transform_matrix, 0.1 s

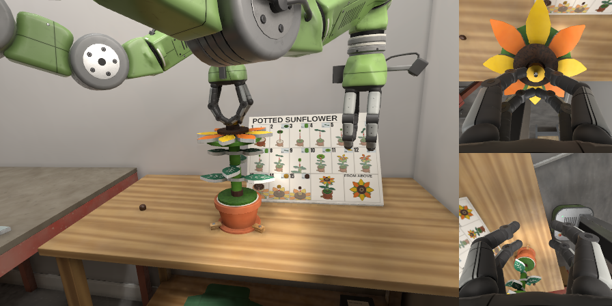R 456 -338 278, 0 0 -100, -100 1 0, 49, tips 18 -33 147, 18 32 147, -18 32 146, -18 -32 147. L 510 -32 301, 0 0 -100, 23 -97 0, 22, tips 19 19 146, 18 -19 146, -18 -5 142, -18 6 142. Base. Camera -102 -366 402, 84 47 -26, 47 -88 -7
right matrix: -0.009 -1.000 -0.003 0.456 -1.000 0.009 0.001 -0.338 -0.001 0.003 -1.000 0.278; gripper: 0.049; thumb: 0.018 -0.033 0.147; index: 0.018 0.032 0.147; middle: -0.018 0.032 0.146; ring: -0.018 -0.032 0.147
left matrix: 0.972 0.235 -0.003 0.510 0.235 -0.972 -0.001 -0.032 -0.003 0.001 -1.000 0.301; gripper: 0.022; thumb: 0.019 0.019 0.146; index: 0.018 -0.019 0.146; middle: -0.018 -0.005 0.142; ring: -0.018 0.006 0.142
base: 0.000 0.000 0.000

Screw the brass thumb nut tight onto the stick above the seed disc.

right matrix: -0.009 -1.000 -0.002 0.456 -1.000 0.009 0.001 -0.337 -0.001 0.002 -1.000 0.278; index: 0.018 0.033 0.147
left matrix: 0.931 0.366 -0.004 0.511 0.366 -0.931 -0.001 -0.034 -0.004 -0.001 -1.000 0.301; gripper: 0.008; thumb: 0.019 0.016 0.145; index: 0.018 -0.015 0.145; middle: -0.018 -0.003 0.141; ring: -0.018 0.004 0.141
